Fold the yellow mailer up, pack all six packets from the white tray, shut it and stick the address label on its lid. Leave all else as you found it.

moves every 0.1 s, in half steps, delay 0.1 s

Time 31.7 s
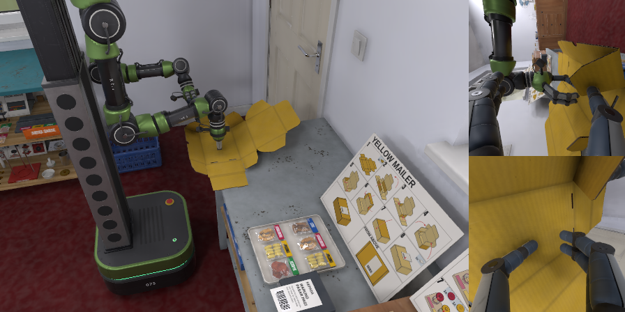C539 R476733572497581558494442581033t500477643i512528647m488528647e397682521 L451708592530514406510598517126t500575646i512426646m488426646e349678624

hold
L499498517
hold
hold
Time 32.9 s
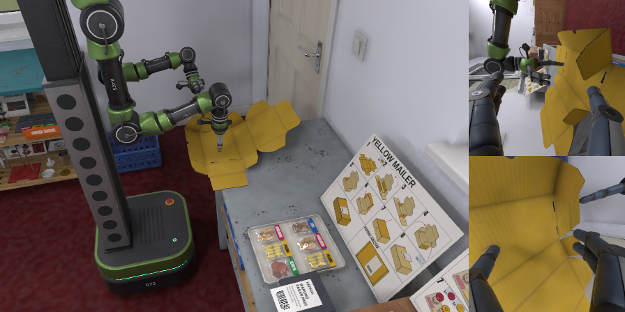C539 R477715561484568572493427568123t500418638i512558647m488558647e402682523 L461705601529525407495597524126t500575646i512426646m488426646e364682628

R548464322573482486500t500506505i500512499m500512499 L571522384551494519500
R565492323575486482500 L557538383544492514500
R580514334577490478500t500502501 L545552388538492509500
R592534366570498468500 L535566395528492507500
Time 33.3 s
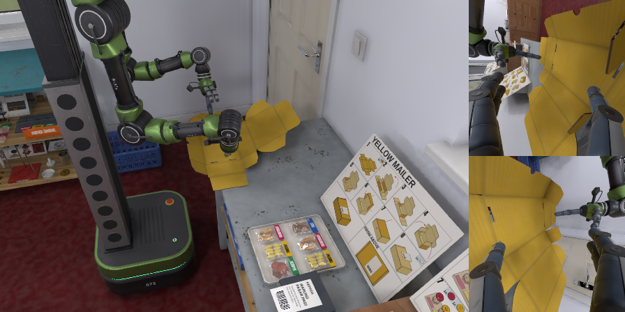C539 R485708536479537591483407533126t500425645i512574647m488574647e416681518 L472709584527551418483586548126t500575645i512426646m488426646e377682630

R599548407559506461500 L526570405524494506500
R610554459539510468500 L514564431
R615552503520508480500 L505556463
R587542535 L499548487
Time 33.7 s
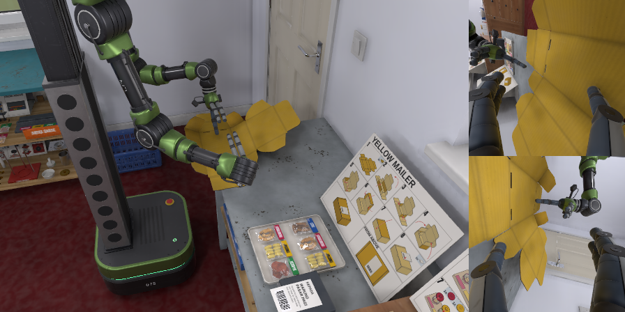C539 R502715521484509598467406503126t500425645i512574646m488574646e432676507 L477720570527561426479579557126t500575645i512426646m488426646e384682628

R546534555 L499542498
R508524576 L497536500
R484512588 L499532496497500500500t500507497
R469496567 L499530493t500511496
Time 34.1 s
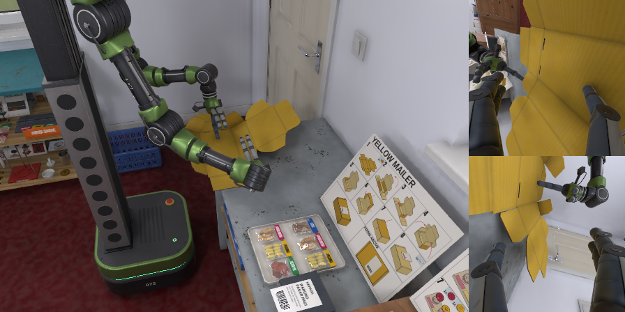C539 R509719530485508599465406502126t500425645i512574646m488574646e435675509 L477723571527564428478577560123t500566649i512426646m488426646e385682628

R457478533 Lt500515495
R450462510497502500500 Lt500517494
R449452505 Lt500520492
R452450518497502500500 Lt500521491
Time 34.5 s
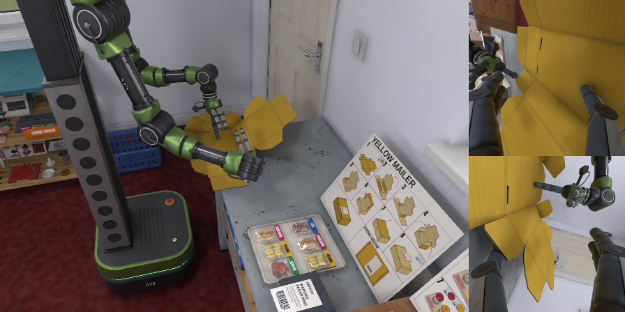C539 R503716536486510599464407504126t500424645i512574646m488574646e425679514 L477723571527565429477576561122t500565649i512426646m488426646e385682627

R457454533497500500500t500501500 Lt500522490
R464466550497500500500 Lt500523489
R473478563497500500500t500503501 Lt500524488
R480496571497502500500 Lt500525488
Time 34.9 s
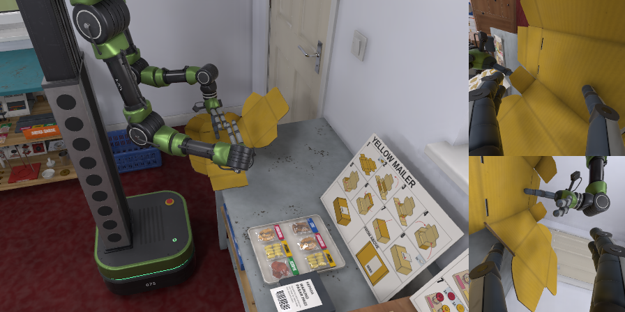C539 R496710540487512598464407507126t500423644i512574646m488574646e416681518 L477723570527565429477576561124t500567648i512426646m488426646e385682627

R488510574t500504502 Lt500526487
R494526572497502500500 Lt500527486
R499538568t500504502 Lt500527486
R505552557497500500500 Lt500528485
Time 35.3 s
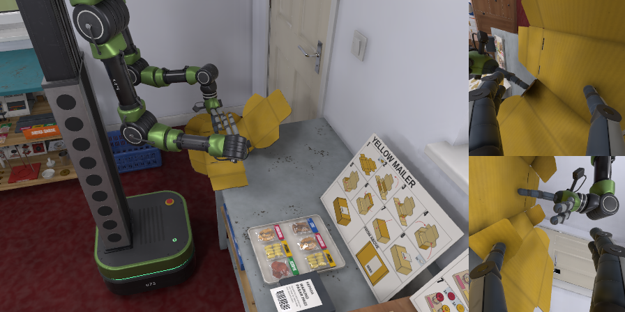C539 R493711551488514598464407509126t500426646i512574646m488574646e411682521 L477723570527565429478576561126t500569647i512426646m488426646e386682627

R507554542
R507518505500500500500
R503476468501500502500t500498499 Lt500528484
R501448432504500502500t500497499
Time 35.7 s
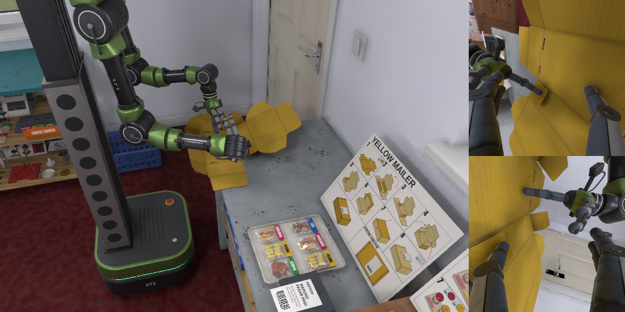C539 R494717557487515598464407509126t500429647i512574646m488574646e411682521 L477723570527565429478576561126t500570647i512426646m488426646e386682627

R501444414t500497498 Lt500529483
R499456402502498506500t500497499
R495470400501500510500
R480486411496502525500t500499500 Lt500530482
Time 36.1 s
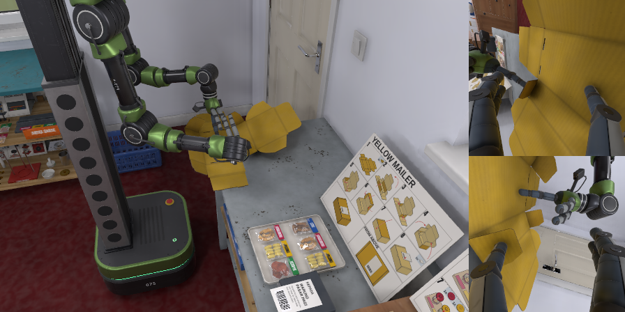C539 R494709544487513598465407508126t500425645i512574646m488574646e414681518 L477723570527565429478576561126t500571647i512426646m488426646e386682627

R462498427491504538500
R444506440485510543500
R438510451482514540500
R450508467485512529500
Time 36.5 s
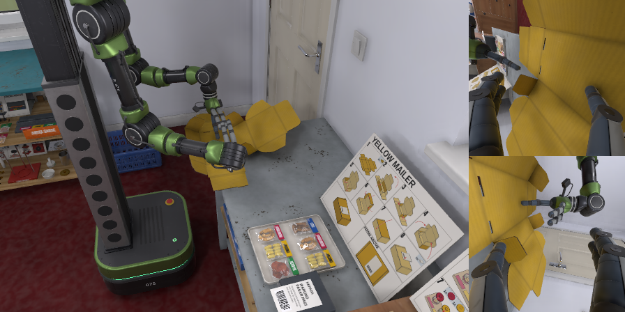C539 R488708531488516598482403514126t500424645i512574646m488574646e413682517 L477722569527565429478576561126t500572647i512426646m488426646e386682627

R470506484490508516500
hold
hold
hold
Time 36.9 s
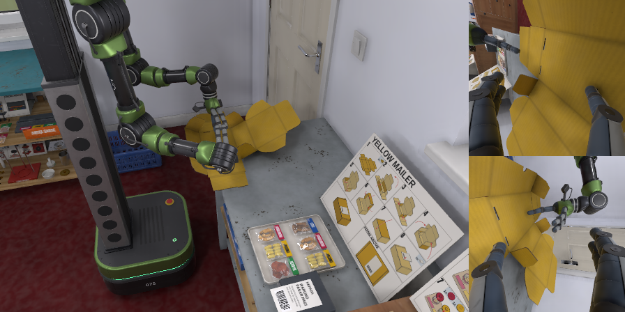C539 R483709528491520598492402520126t500424645i512574646m488574646e411682518 L477722569527565429478576561126t500572646i512426646m488426646e386682627

Lt500530482
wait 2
R505502503
R510502502
R510504502
hold
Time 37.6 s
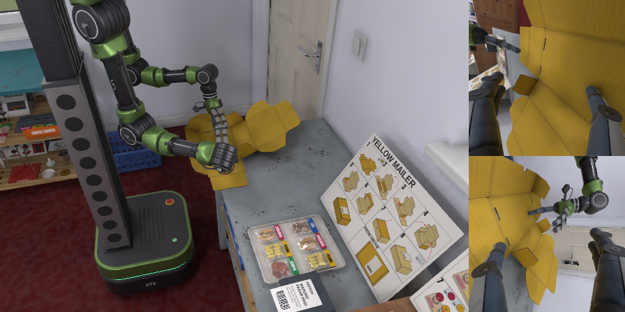C539 R483709528491520598492402520126t500424645i512574646m488574646e411682518 L477722569527564429478576561126t500572646i512426646m488426646e386682627

hold
hold
R464510468505502490500
R425520439511506482500 Lt500530481
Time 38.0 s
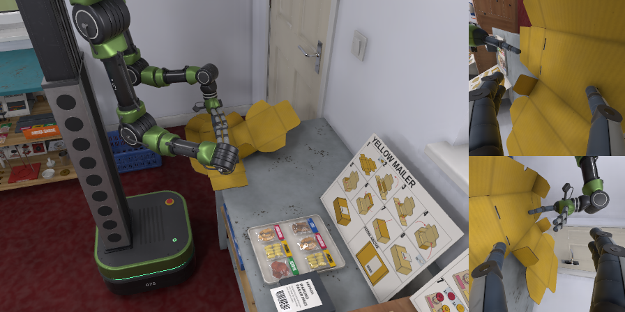C539 R483710527491520598491402519126t500424645i512574646m488574646e411682518 L477722569527564429478576561126t500572646i512426646m488426646e386682627

R389534422511508477500
R374542430507508478500
R371548456500506484500
R379550487
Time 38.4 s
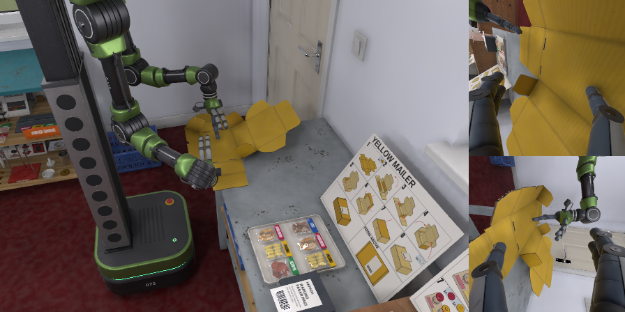C539 R465715516498516599481403515126t500424645i512574646m488574646e402682523 L477722569527564429478576561126t500573646i512426646m488426646e386682627

R407540537503496503500 Lt500530482
R443522574509490508500
R485496574 Lt500529482
R519474552503496503500 Lt500529482
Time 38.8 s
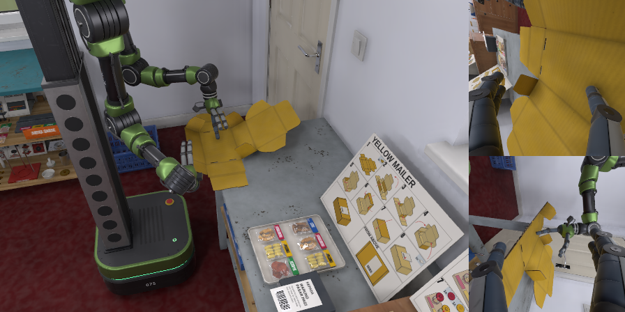C539 R453719523495513599482402512126t500424645i512574646m488574646e395682531 L477722569527564429478577560126t500573647i512426646m488426646e386682627

R543458534
R555448532
R551450540
R542454551498498501500t500501500
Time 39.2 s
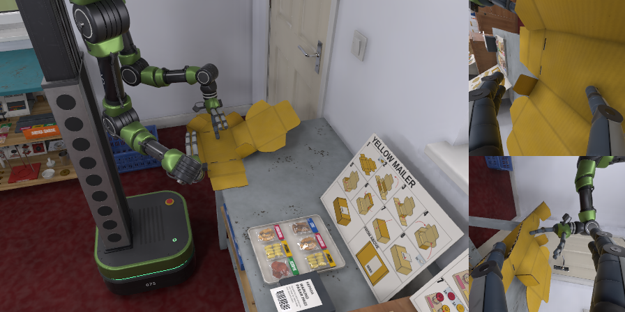C539 R460712528495514599482402513126t500424645i512574646m488574646e394682530 L477722569527564429478576561126t500572646i512426646m488426646e386682627

R526466560501494504500
R514480567501490507500
R507496571500488506500t500503501
R505510575497488503500
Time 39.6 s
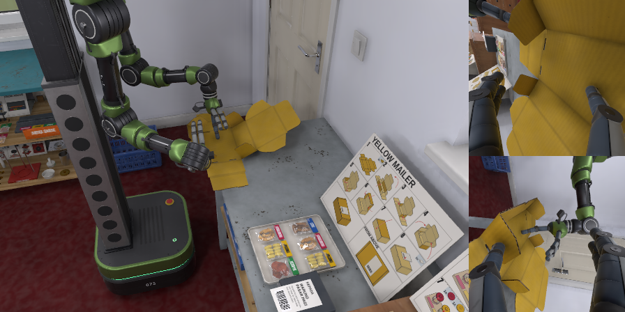C539 R462708537490514599484402512126t500424645i512574646m488574646e392682529 L477722569527564429478576561126t500572646i512426646m488426646e386682627

R503526572496488501500t500503501
R497538566497488500500
R469550549497490500500t500502501 Lt500530481
R449552529497492500500
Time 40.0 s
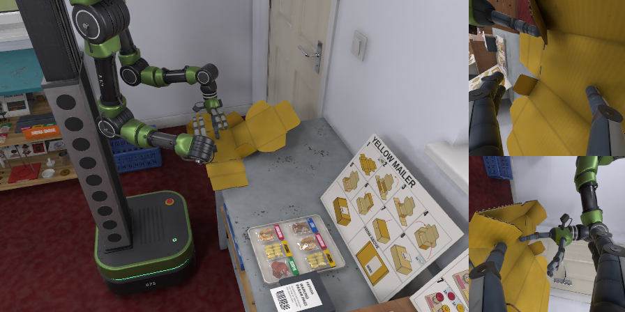C539 R461713547484516597483402513126t500426646i512574646m488574646e388681529 L477722569527564429478577560126t500572646i512426646m488426646e386682627

R479520503500500500500
R527482479501506502500 Lt500530482
R544452453504510502500t500498500
R534444430504512502500t500497499 Lt500529483
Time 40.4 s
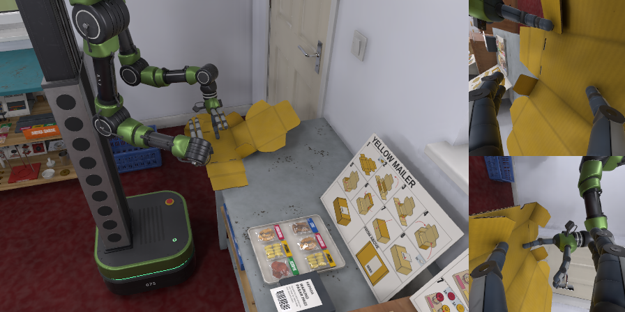C539 R460713546485516598483402513126t500427646i512574646m488574646e388681529 L477722569528564428478577560126t500572646i512426646m488426646e386682627

R517450416503516497500
R510462414501520492500 L494532505
R508476437499516490500 L494514505t500529482
L495490507
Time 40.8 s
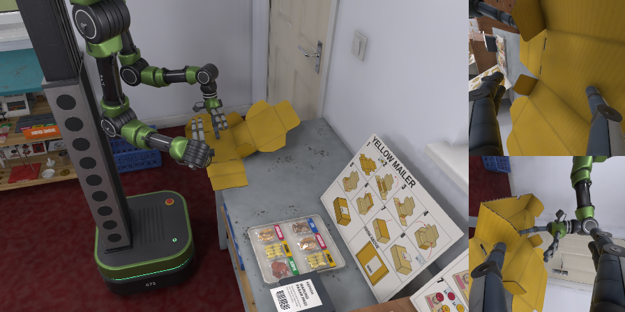C539 R463706533495515599482403514126t500425646i512574646m488574646e392682530 L477722569527564428478577560126t500573646i512426646m488426646e386682627

L493462517t500529482
L490438528
L490442528t500514490
Lt500487509
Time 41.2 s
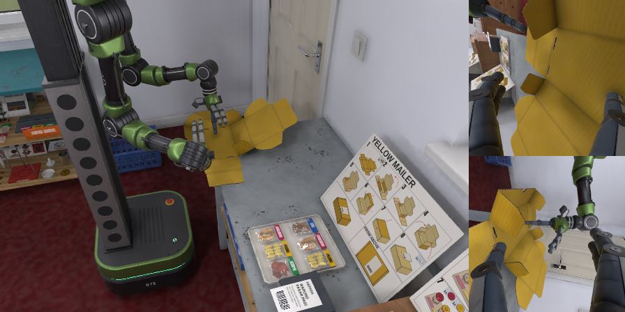C539 R464706532496515599481403514126t500425645i512574646m488574646e393682530 L477715572527562427478578559126t500600630i512426646m488426646e384682628

Lt500477515
Lt500477514
hold
Lt500494503
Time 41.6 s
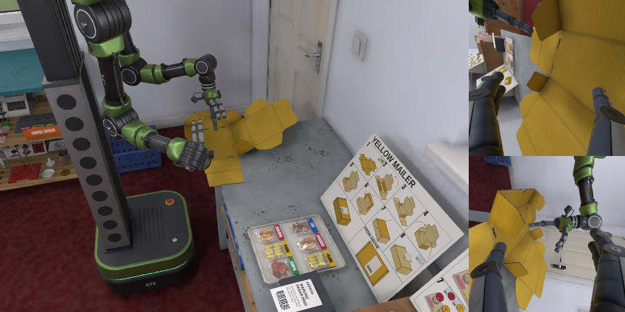C539 R464706532496515599481403514126t500425645i512574646m488574646e393682530 L476713573527562426479579558126t500578644i512426646m488426646e384682628

L497498500
R497500500
R496500498 Lt500499500
R493500498
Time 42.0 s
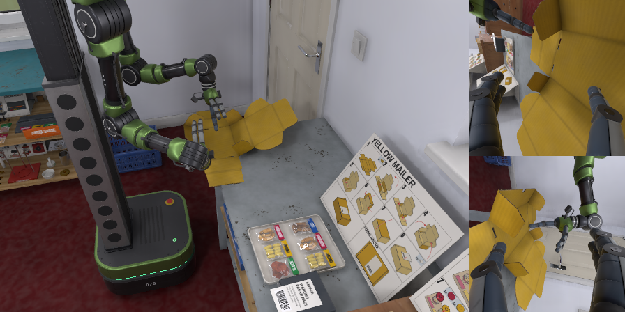C539 R464706531496515599481403514126t500425645i512574646m488574646e393682530 L476713573527562426479579558126t500575645i512426646m488426646e384682628

hold
hold
hold
hold
B501505496
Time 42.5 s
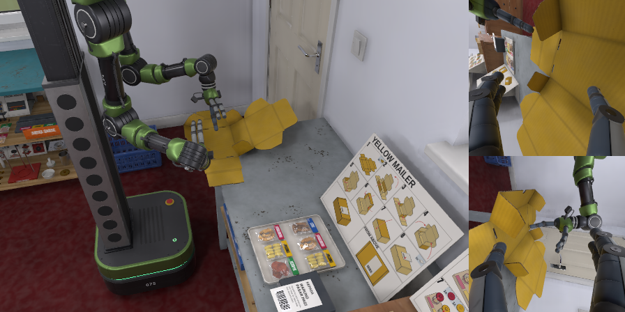C539 R463706531496515599481403514126t500425645i512574646m488574646e393682530 L476713573527562426479579558126t500575645i512426646m488426646e384682628

B503516488
B504527481
L498500510 B504527481
B503516489
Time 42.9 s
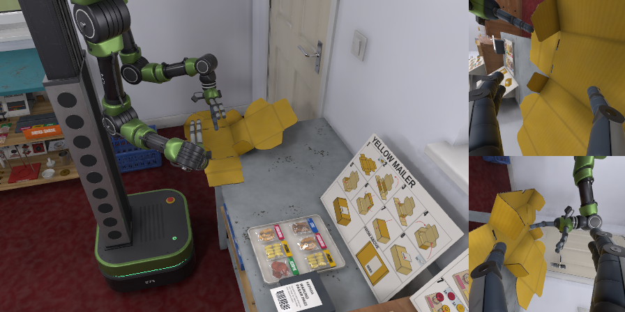C539 R461706534500515599481403515126t500425645i512574646m488574646e390682538 L476713575525562425481579559126t500575645i512426646m488426646e385682636

R499498498500502500500
R501502486
hold
R499500496500500500500
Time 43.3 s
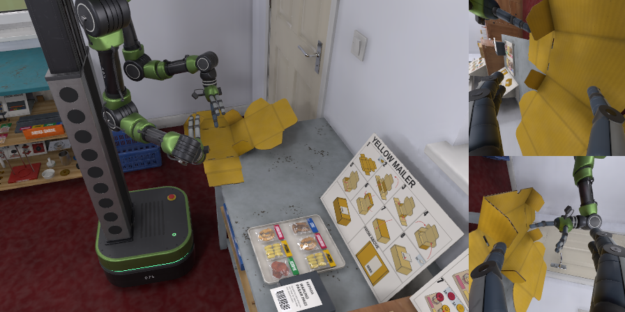C539 R461706536502515599482403515126t500425645i512574646m488574646e390682539 L476713577524562425481579559126t500575645i512426646m488426646e386682637

R495498507
R497498508
hold
hold
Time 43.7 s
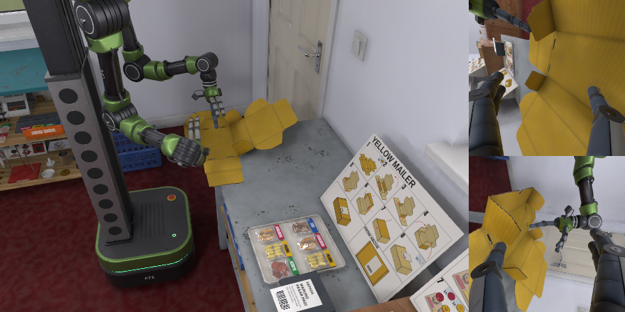C539 R461706537502516599482403516126t500425645i512574646m488574646e390682539 L476713578524562425481579559126t500575645i512426646m488426646e386682637

hold
hold
hold
hold
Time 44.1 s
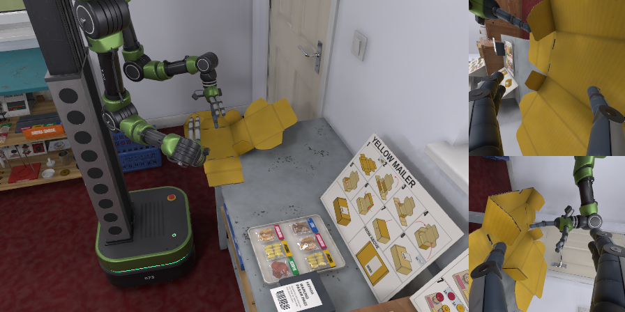C539 R461706536502515599482403515126t500425645i512574646m488574646e390682539 L476713577524562425481579559126t500575645i512426646m488426646e386682637

R535490504490500504500 L495466518t500503499i500497499m500497499
R570480507480500510500 L489436533503500497500t500511494i500489494m500489494
R589470523472498511500 L476420561508498485500t500518488i500482488m500482488
R582464542470498511500 L461432583517496471500
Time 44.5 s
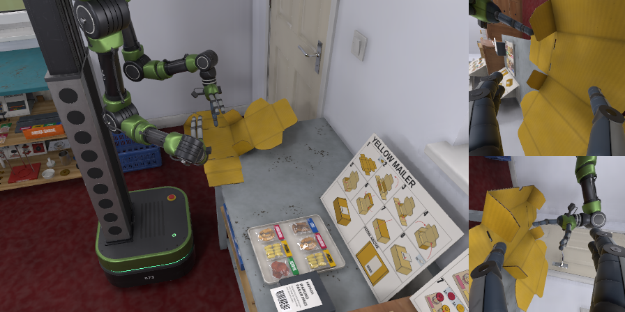C539 R466704537501521598484403521126t500425645i512574646m488574646e394682535 L475708580524562425482579559126t500581643i512421644m488421644e385682638

R556462570468496507500 L439464597532498448500t500509493
R529462597470494505500 L423494603547502429500i500496497m500496497
R508474615474492507500 L414526608559514419500
R496490623480490510500 L412552612568528416500
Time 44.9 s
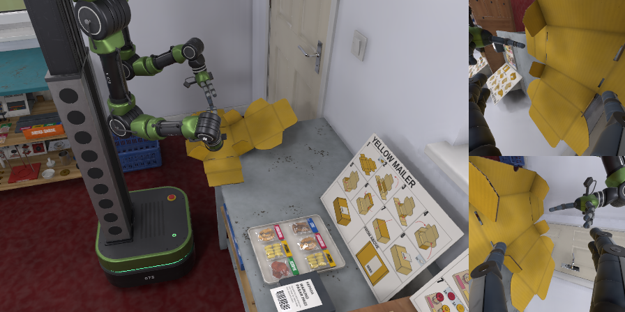C539 R476700547497537593488408536126t500425645i512574646m488574646e396682532 L467703594542565437501569572126t500593634i512408635m488408635e362681646

R494508623483488515500 L416586617573544420500
R494522617483488515500 L422618614577560424500
R492546597486492512500 L429650595578574434500
R490570576490494506500 L433670569574582445500
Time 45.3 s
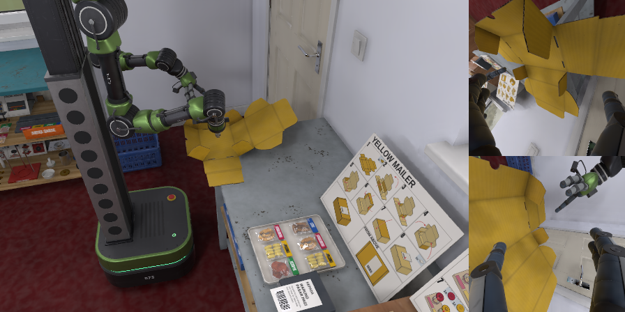C539 R474701566488546588492411545126t500425645i512574646m488574646e397682531 L455716613557566451541529587126t500593634i512408635m488408635e334669657

R489592557493496501500 L447640539555566462500
R488600547494496500500 L464590516532542479500
R492590534
R495572518
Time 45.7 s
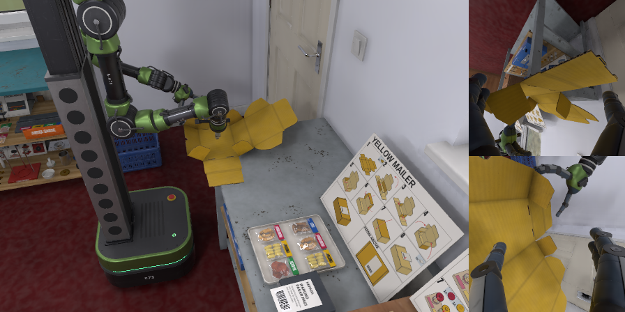C539 R473714576485549586492413549126t500425645i512574646m488574646e394682531 L448736619554569453570494571126t500593634i512408635m488408635e328666652

R498556507
R498544501
R497534500
Rt500493497 L500500500
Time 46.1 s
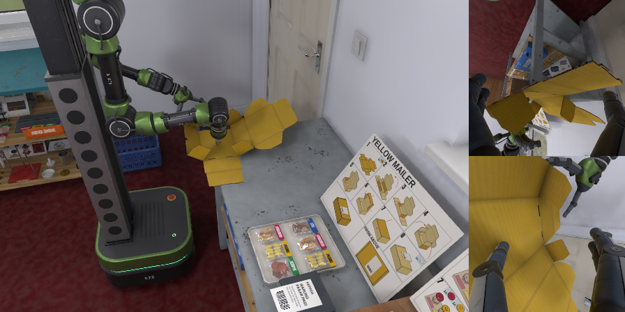C539 R473722576486551585491414550124t500433648i512574646m488574646e394682530 L447737619554569452571493570126t500593634i512408635m488408635e328666652

Rt500488496
Rt500484494
Rt500481493
Rt500478491
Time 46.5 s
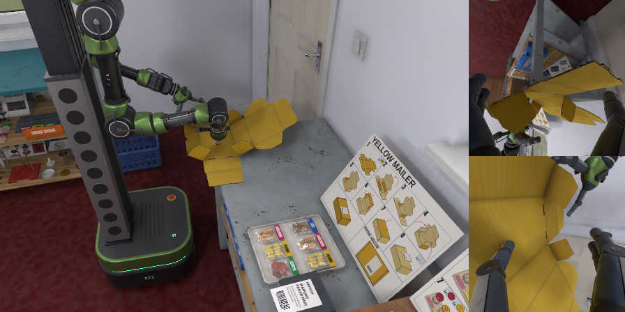C539 R473723576486553584491415552119t500438650i512574646m488574646e394682530 L447737619554569452571493570126t500593634i512408635m488408635e327666652

Rt500476490
Rt500474489
Rt500472488
Rt500471486
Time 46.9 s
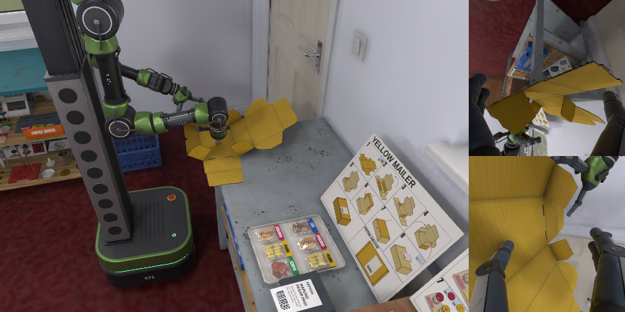C539 R473722576486553583490415552121t500436649i512574646m488574646e394682530 L447737619554569452571493570126t500593634i512408635m488408635e327666652

Rt500470485 L503500503
Rt500469483
Rt500468482
Rt500467481
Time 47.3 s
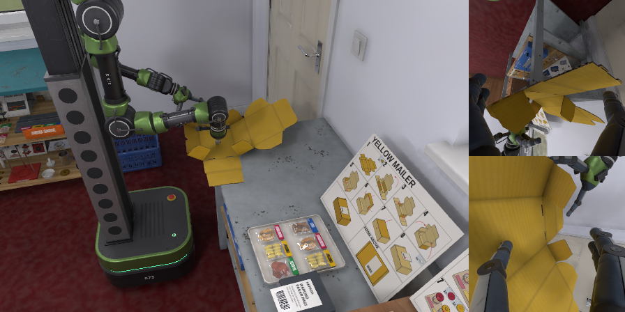C539 R473722576486553583490415552123t500434649i512574646m488574646e394682530 L447736620554569452571493570126t500593634i512408635m488408635e327666651

Rt500466480
Rt500465480
Rt500464479 L511502488502502499500
L528508468505504496500
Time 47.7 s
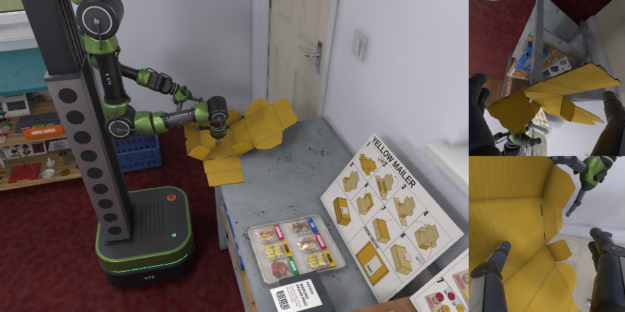C539 R473722577486553584490415552125t500431647i512574646m488574646e394682530 L447736620554569452571493570126t500593634i512408635m488408635e327666651

L543510446505506496500
L554508431505508496500
L555502433501510502500
L554496447494512508500
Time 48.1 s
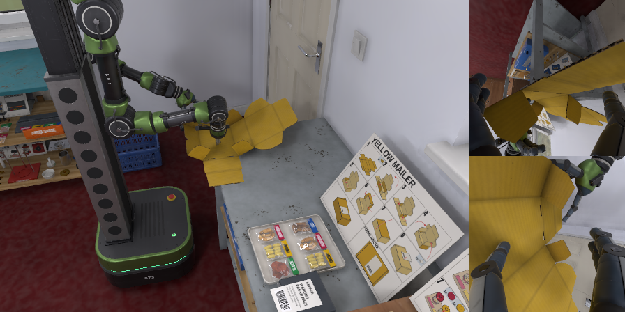C539 R473721577486553584490415552126t500431647i512574646m488574646e394682530 L454738611554569452573490567126t500593634i512408635m488408635e337671657

L555490465488514516500
L555486478483516520500
Rt500465479 L558486484483518523500
L559488482484524522500
